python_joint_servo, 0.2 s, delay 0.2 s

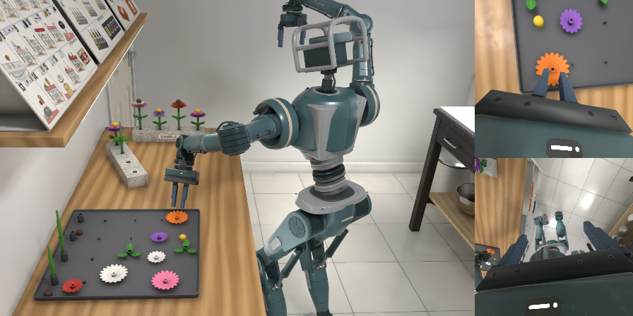R joints 160 15 -131 67 -26 108 -143, 395 -132 485, 0 0 -100, 0 -100 0, 110. L joints 67 126 -93 128 -113 88 141, 96 574 58, -35 36 -87, 71 70 0, 21. Torso joints 386. Base. Camera -1088 1168 899, 73 -51 -45, -56 -83 4
right.servo_j([2.788, 0.258, -2.284, 1.167, -0.455, 1.891, -2.493])
right.gripper.move(0.110)
left.servo_j([1.178, 2.201, -1.616, 2.238, -1.966, 1.543, 2.468])
left.gripper.move(0.021)
torso.move(0.386)
base.move(0.000, 0.000, 0.000)

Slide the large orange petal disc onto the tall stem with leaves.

left.servo_j([1.159, 2.191, -1.721, 2.189, -2.030, 1.431, 2.474])
